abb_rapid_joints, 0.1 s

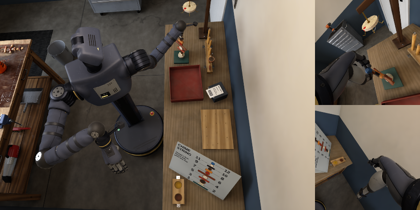R joints 93 31 -67 116 -115 105 -104, 497 -74 1363, 0 0 -100, 100 0 0, 96, tips 15 -12 123, 21 106 124, 4 106 125, -13 107 122, -28 104 102. L joints -27 13 112 102 -9 -101 50, -227 632 1094, 1 0 -100, 95 -31 1, 16, tips 15 -31 124, 23 -62 125, 6 -63 125, -10 -41 65, -21 -39 58. Torso joints 923. Camera 783 125 2424, -39 7 -92, 43 90 -12
T_ROB_R: MoveAbsJ [92.7,30.7,-67.3,115.8,-115.3,105.0,-104.2], vmax, fine, tool0;
T_ROB_R: g_MoveTo 96.0;
T_ROB_R: Set_thumb [14.9,-12.0,123.1];
T_ROB_R: Set_index [21.1,105.6,124.2];
T_ROB_R: Set_middle [3.9,106.2,125.3];
T_ROB_R: Set_ring [-12.5,106.7,121.6];
T_ROB_R: Set_little [-28.1,104.4,102.2];
T_ROB_L: MoveAbsJ [-26.8,13.0,111.8,101.7,-8.7,-100.8,50.3], vmax, fine, tool0;
T_ROB_L: g_MoveTo 16.1;
T_ROB_L: Set_thumb [15.5,-31.4,123.8];
T_ROB_L: Set_index [23.3,-62.2,124.5];
T_ROB_L: Set_middle [6.5,-62.8,124.7];
T_ROB_L: Set_ring [-10.1,-40.5,64.6];
T_ROB_L: Set_little [-21.3,-39.5,58.4];
Set_torso [923.3];

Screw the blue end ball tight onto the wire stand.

T_ROB_R: MoveAbsJ [92.7,30.7,-67.3,115.9,-115.3,105.1,-104.1], vmax, fine, tool0;
T_ROB_L: MoveAbsJ [-27.5,11.6,112.1,102.7,-5.6,-98.6,46.9], vmax, fine, tool0;
T_ROB_L: g_MoveTo 0.5;
T_ROB_L: Set_thumb [15.9,-41.1,121.7];
T_ROB_L: Set_index [22.8,-57.6,123.6];
T_ROB_L: Set_middle [6.4,-59.7,123.6];
T_ROB_L: Set_ring [-10.1,-40.4,61.7];
T_ROB_L: Set_little [-20.2,-39.4,56.0];
